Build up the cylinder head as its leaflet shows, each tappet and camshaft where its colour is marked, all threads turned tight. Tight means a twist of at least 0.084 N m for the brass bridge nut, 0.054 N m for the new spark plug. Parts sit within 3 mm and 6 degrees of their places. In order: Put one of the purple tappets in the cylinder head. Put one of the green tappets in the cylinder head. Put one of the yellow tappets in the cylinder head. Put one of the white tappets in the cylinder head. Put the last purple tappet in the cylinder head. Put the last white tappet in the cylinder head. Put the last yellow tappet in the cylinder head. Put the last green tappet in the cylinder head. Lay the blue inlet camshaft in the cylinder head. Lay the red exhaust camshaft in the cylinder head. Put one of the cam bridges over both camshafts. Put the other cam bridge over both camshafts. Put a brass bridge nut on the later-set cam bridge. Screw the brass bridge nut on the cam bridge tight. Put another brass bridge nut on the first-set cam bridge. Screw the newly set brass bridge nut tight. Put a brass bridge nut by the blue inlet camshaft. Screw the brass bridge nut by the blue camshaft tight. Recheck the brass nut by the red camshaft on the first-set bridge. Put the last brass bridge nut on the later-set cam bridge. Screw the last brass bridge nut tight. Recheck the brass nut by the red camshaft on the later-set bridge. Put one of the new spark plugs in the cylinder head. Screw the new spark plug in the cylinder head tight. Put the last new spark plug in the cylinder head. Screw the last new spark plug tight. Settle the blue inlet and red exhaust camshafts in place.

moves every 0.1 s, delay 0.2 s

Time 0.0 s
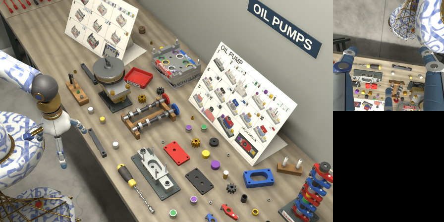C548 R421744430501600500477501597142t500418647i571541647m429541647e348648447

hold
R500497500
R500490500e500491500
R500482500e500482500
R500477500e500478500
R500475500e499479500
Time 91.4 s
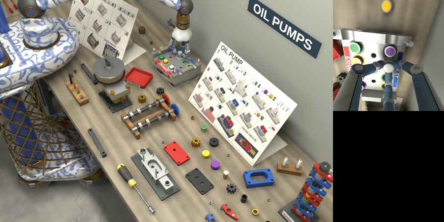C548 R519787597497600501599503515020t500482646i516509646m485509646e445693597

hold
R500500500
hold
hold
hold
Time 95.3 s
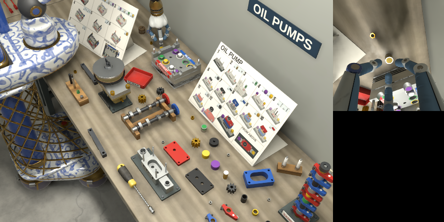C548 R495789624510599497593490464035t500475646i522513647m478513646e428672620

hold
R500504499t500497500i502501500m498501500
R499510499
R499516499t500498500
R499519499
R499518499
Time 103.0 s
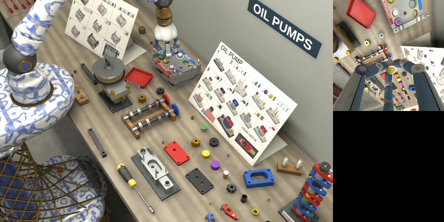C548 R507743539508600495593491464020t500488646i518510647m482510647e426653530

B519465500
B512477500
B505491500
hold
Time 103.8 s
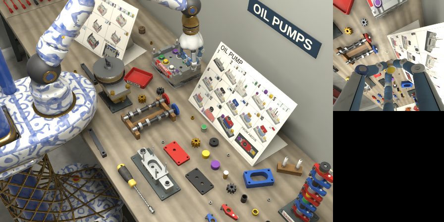C548 R528743528508600495593491464020t500488646i518510647m482510647e448653519

hold
R500503506
R500506514500501500500
R500510524500503500500
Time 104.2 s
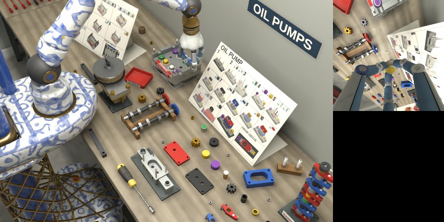C548 R528743528508600495593491464020t500488646i518510647m482510647e448653519

R500515532500506500500
R501520541500512499500
R501523548501517499500
R500525551501520499500
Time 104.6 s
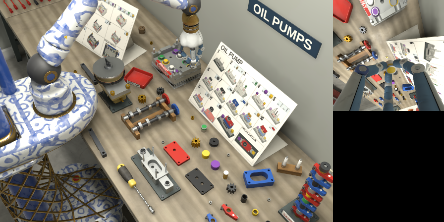C548 R529748538507600494591491459020t500488646i518510647m482510647e449657524

R501527550501522499500
R501529550501522499500
R501530548501520498500
R501529540501515498500
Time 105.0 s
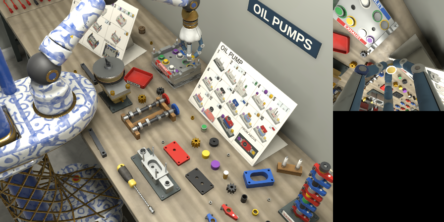C548 R529759560506600493575490434020t500488646i518510647m482510647e452670537

R500528532501511499500
R501524521501506499500
R501518512501502500500
R500511505501501500500
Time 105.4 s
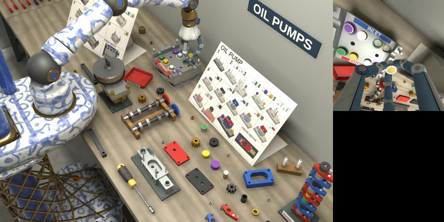C548 R529772578506599492556490418020t500488646i518510647m482510647e456688546

R501506501
R500503500
hold
hold
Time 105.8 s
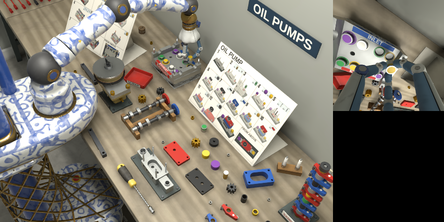C548 R529778581506600492554490416020t500488646i518510647m482510647e457694547

hold
hold
R501504501499500499500
R502510502498500499500
R501515501
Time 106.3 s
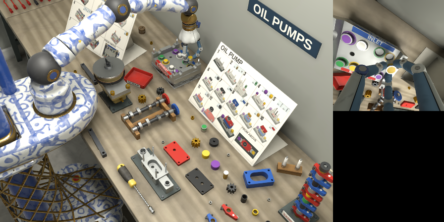C548 R529779581506600493554491417020t500488646i518510647m482510647e457694547

R500516500
R500513500
R500511500
R501508500
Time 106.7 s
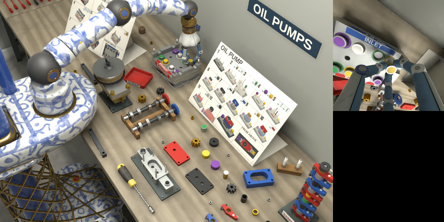C548 R530785582507599491554489417020t500488646i518510647m482510647e458699548

R500506500t500500501i497499500m502499500
Rt500501502i496499500m504498500
Rt500502502i494498500m505497500
Ri491498499m508496499
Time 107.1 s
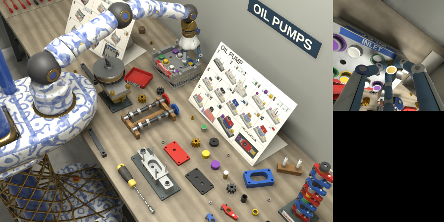C548 R530789582507599491554489417020t500488646i519510647m482510647e458702548

Rt500503500i489497497m510496497
Rt500503498i489497495m511496495
hold
hold
